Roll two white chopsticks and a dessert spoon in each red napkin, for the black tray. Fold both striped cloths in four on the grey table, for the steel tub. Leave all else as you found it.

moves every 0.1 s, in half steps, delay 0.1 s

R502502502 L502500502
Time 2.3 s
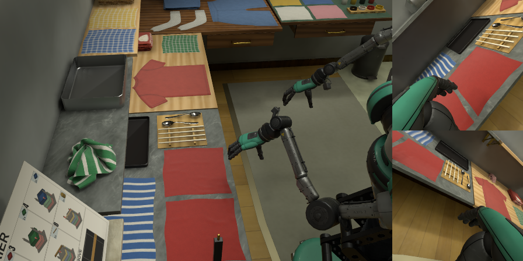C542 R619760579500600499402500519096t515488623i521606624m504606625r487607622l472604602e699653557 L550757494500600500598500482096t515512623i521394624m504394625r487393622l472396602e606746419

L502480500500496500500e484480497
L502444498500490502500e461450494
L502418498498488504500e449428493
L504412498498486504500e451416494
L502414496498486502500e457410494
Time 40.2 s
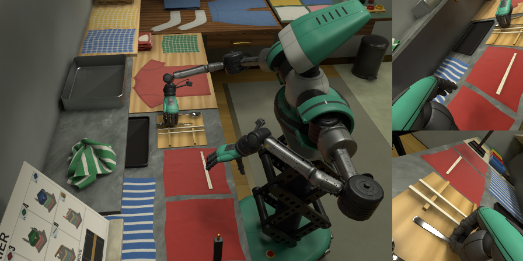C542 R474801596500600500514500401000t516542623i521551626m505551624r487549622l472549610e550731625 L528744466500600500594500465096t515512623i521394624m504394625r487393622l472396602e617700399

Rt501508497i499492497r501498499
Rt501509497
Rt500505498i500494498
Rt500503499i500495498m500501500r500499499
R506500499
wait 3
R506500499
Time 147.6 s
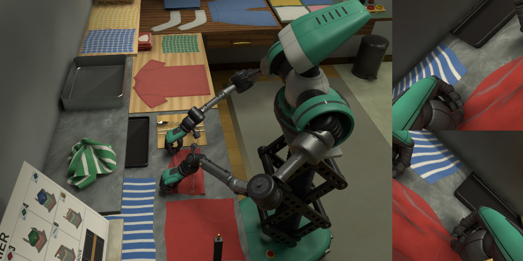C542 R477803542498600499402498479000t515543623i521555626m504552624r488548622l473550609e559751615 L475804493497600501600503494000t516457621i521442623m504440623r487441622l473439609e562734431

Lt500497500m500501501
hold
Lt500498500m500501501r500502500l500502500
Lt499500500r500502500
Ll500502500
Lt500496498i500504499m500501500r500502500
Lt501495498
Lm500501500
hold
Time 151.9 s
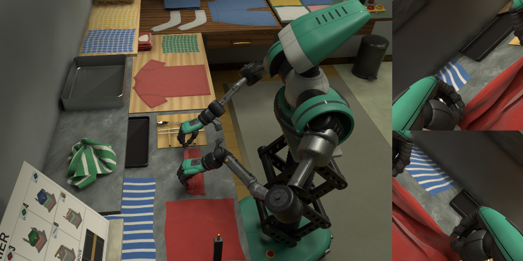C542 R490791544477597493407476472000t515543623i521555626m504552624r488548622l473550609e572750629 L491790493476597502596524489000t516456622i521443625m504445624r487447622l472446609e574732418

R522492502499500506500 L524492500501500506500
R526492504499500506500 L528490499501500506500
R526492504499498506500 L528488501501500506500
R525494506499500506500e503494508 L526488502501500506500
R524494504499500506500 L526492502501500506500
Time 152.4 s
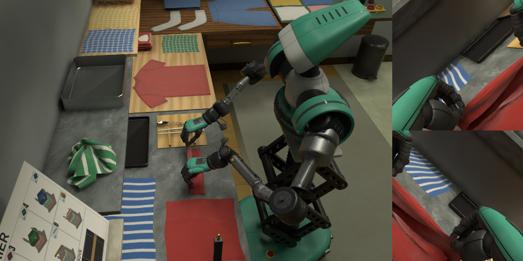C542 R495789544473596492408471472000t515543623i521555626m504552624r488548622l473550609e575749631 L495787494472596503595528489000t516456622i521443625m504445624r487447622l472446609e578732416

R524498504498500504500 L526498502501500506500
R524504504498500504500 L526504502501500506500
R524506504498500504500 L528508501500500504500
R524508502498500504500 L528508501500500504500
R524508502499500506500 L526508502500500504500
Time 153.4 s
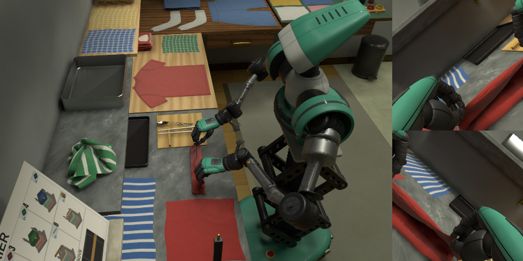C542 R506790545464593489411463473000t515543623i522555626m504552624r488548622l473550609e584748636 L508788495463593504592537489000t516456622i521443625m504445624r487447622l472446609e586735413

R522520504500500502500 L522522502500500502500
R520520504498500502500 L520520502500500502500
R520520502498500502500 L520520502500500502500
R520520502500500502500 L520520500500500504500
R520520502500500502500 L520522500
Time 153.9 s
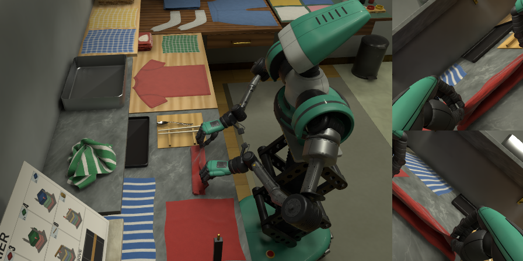C542 R510794546462592488412461473000t515543623i522555626m504552624r488548622l473550609e588749637 L512793495461592504591539489000t516456622i521443625m504445624r487447622l472446609e588736413

R520520502500500502500 L520520500500500502500
R514512503 L514514503
hold
R502502502
hold
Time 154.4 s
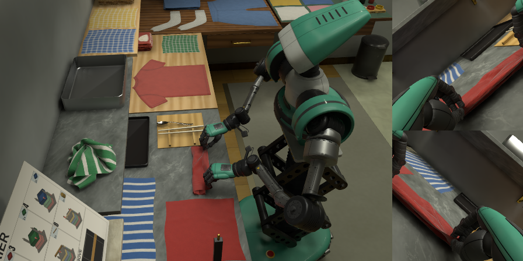C542 R514797546461591488413460473000t515543623i522555626m504552624r488548622l473550609e591749637 L516797495460591505591540489000t516456622i521443625m504445624r487447622l472446609e590738413

R502502500
hold
R504504502 L504504500
R508508501 L508508501
R510512501 L512512501
R510514499 L514514501
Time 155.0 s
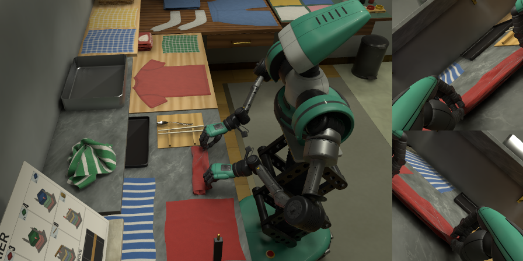C542 R514798546461592488412460473000t515543623i522555626m504552624r488548622l473550609e591749637 L516797496460591505591540489000t516456622i521443625m504445624r487447622l472446609e590738413

R510514499 L514514501
R510512501 L512514503
R510512501502500496500 L512514503500500496500
R508514501503500490500 L510514503499500488500
R506514501505500484500 L508512503498500480500
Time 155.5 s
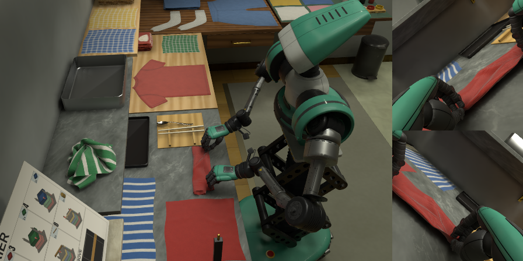C542 R516801546463592489412462473000t515543623i521555626m504552624r488548622l473550609e592750636 L519801496462592504592538489000t516456622i521443625m504445624r487447622l472446609e591740414

R504514502506500479500 L508512501496500478500
R504510500505500484500 L506508501497500484500
L504506500499500492500
R504502500502500498500 L504502500
hold
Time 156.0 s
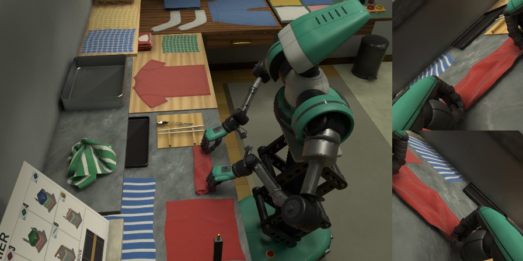C542 R517804546475596492408474472000t515543623i522555626m504552624r488548622l473550609e589750636 L520803496475597503596526489000t516456622i521443625m504445624r487447622l472446609e589739414

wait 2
L502502500
R504502502t501509497i499492497r500501500l500501500 Lt501495498i499505498m500501500
Rt500503499i499496498m501501500r500504500l499504500 L504502500t500496499i499504499
R506500501t500495501i499502499m500505501r500508500l499506500e486500497 L506500499t500497499m500500501
R506500501t500492501i500503499m500506501r500510500l499509500 Lt500502501i500502500m500499501r500497500l500497500e486496501
R506500501t500490502i500505500m500507501r500508500l500507500 L506502501t500509502i500498500m500495501r500493500l499493501
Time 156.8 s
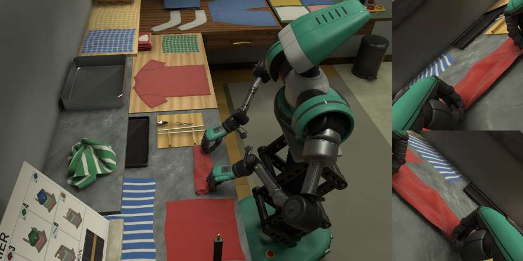C542 R518803546475597493408474472000t515541623i521556625m504555625r488553622l472555609e588750636 L521803496474597503596526489000t515456622i521443625m504445625r487447622l472446609e588739414

R506500501t500493501r500506500l500507500 L506502501t500510502i500497500m500495500r500492500l499493500
R506500501t500495500i500505500m500504500r500505500l501506500 L508500501t500511501i500495500m500494500r500493500l500493500
R506502501t500497500 L508500499i500496500m500496500r500495500l501495500
R508502501 L508500501
R510500501l500501500 L510500501
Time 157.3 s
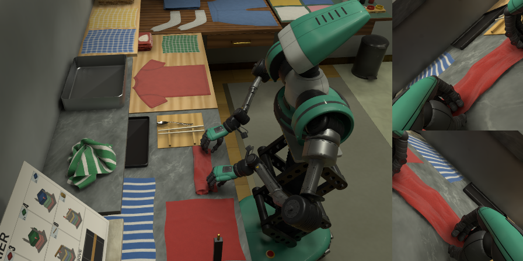C542 R518803546475597493408474472015t515532624i521562625m504562625r488562622l473564609e589750636 L522803496474597503596526489014t515468624i521439625m504439625r487438622l472437609e588739414

R512500501 L512500501
R512500501 L512502501
R512500501 L512502501
R512500501 L512500501
R510494501500500498500t500498500i500502500m500502500r500502500l500502500 L508494499500500498500t500502500i500497500m500498500r500498500l500498500
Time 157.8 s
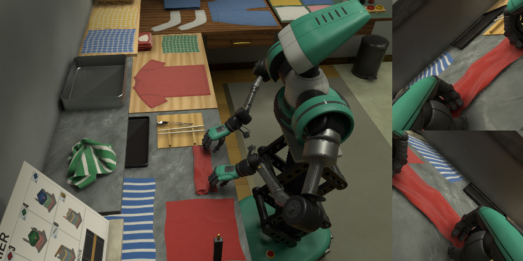C542 R520803546475597493408474472017t515531624i521563625m504562625r488563622l473565609e590749637 L524802496474597503596526489016t515469624i521438625m504438625r487437622l472435609e589739413

R504482500501500494500 L504482496499500494500
R498474500503500492500t500496500i500504500m500504500r500504500l500504500 L501474494497502490500t500504500i500496500m500496500r500496500l500496500
R498470500503500490500 L499474492497502488500
R498470500503500490500t500495500i500504500m500505500r500505500l499505500 L499472492499500488500t500505500i500496500m500495500r500495500l500495500
R498470500503500490500t500497500i500503500 L499472492499500490500r500497500
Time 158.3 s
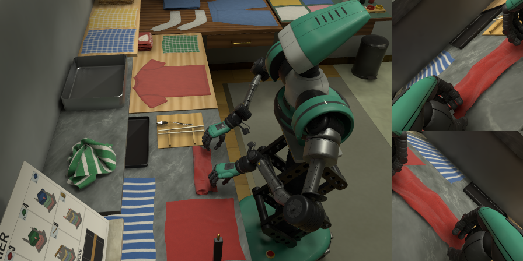C542 R521797547482598494406481471024t515527624i521567625m504566625r488567622l473569609e586748637 L525797495482598502598518488024t515473624i521434625m504434625r487433622l472431609e588735411

R500478500503500492500l500502500 L501480494499500492500
R502490500 L502492498
hold
hold
hold
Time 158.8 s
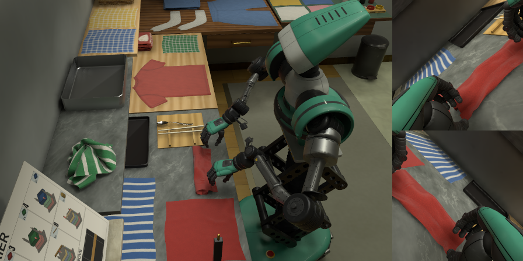C542 R521793547486599496405486471029t515525624i521569625m504569625r488570622l473572609e584748637 L524793494486599502598514489030t515476624i521431625m504431625r487430622l472428609e588733411

R502502500
hold
R502504500
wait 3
R500504496500496500500t500502500r500497500l500498500 L498506504500504500500i500499500r500502500l500502500
R497508490500492502500t501507499i500498500m500499500r500495500l500495500 L495508511500508502500t500495500i500501500m500501500r500505500l500505500
R497512488498490502500t500503500i500499500m500498500r500498500l500498500 L493510513500510502500t500498500m500502500r500503500l500502500
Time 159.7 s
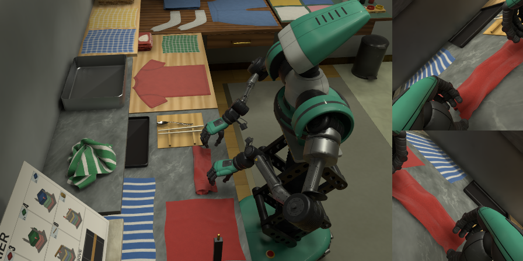C542 R520793546486599496406486470029t515525624i521569625m504569625r488570622l473571609e584748637 L524793494486599502598514488030t515476624i521431625m504431625r487431622l472428609e588733411

R497512488498490502500t500505500i500496500m500495500r500495500l500495500 L493512511498510502500t500496500i500504500m500505500r500506500l500505500
R497510488500490502500i500496500m500495500r500496500l500496500 L493512513500510502500t500497500m500505500l500504500
R499510488500490502500t500504500i500496500m500495500r500495500l500495500 L493510513500510504500i500506500m500505500r500506500l500506500
R499512488498492502500t500504500i500496500m500495500r500496500l500495500 L493510513500510504500t500497500i500504500m500505500l500505500
R497510488498492502500t500504500i500496500m500495500r500495500l500495500 L495510512500510502500t500497500i500504500m500505500r500505500l500506500
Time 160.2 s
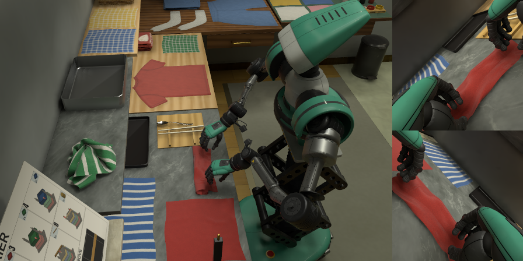C542 R519796542485599494409484461017t515532624i521564625m504563625r488562622l473564609e583749635 L521796498484599503596516478019t515470624i521436625m504437625r487439622l472436609e586734412

R497510488500490502500t500504500i500496500m500495500r500495500l500496500 L495512512500510502500t500497500i500504500m500505500e481498510
R497512488500490502500t500503500i500496500m500495500r500497500 L493512511502508502500t500497500i500504500m500504500
R499512492i500496500m500497500 L495512507t500497500i500504500m500503500
R502516498t500503499i500498500m500499500 L500514502500502500500t500496500i500503500
R502518500t500501500i500498500 L502514502t500496500
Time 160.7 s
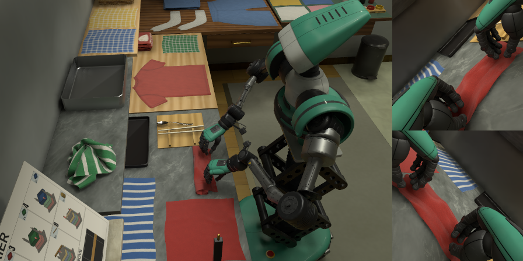C542 R517798539484598492412482455006t515537624i521559625m504557625r488557622l473559609e582749634 L519798501483599505594517472010t515467624i521441625m504443625r487443622l472441609e584734413

R502518502t500503499m500499499 L502516500m500501500
R500518502t500506498i500497499m500498499 L502516500t500494498i500504499m500502499
R500516500t500499500i500499500m500499500 L502514500t499500500i501500500m500501500
R502510500m500500501 L502510500t500496499i500502499m500501499
Rm500501501 Lt501493498i500503499m500502499
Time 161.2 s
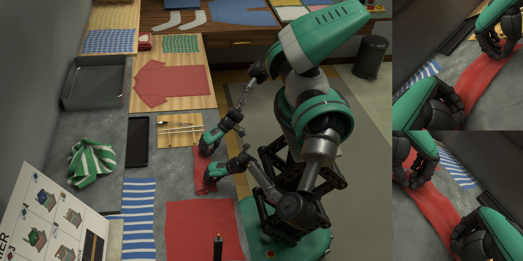C542 R517802539484598492412482455000t515541623i521556625m504555625r488557622l473559609e583751633 L519802501483599505594517471001t515461623i521445625m504445625r487443622l472442609e584736414

Lt500502500i500499500m500499500
Lt500499500i499500500m500500501
Lt499505502i500498501m500498501
hold
R504502502
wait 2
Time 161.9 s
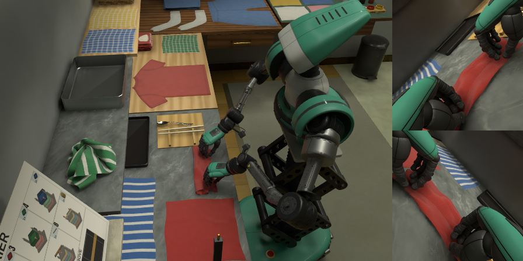C542 R517803539484598492412482455004t515537624i521556625m504556626r488557622l473559609e583751634 L519802501483599505594517471004t515463624i521444625m504444625r487443622l472442609e584736414

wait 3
R504504500 L502504500
hold
hold
R502504502 L504502502
L504504502
hold
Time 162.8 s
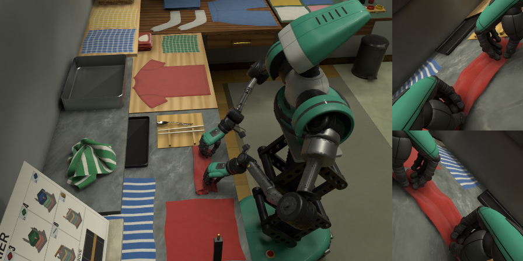C542 R517803539484598492412482455004t515537624i521556625m504556626r488557622l473559609e583751633 L519803501483599505594517471004t515463624i521444625m504444625r487443622l472442609e584736414

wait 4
R506502499 L506502499
R510504501 L510502501
R514504501 L512502501
R514504501 L514502501
R514504501 L514502501
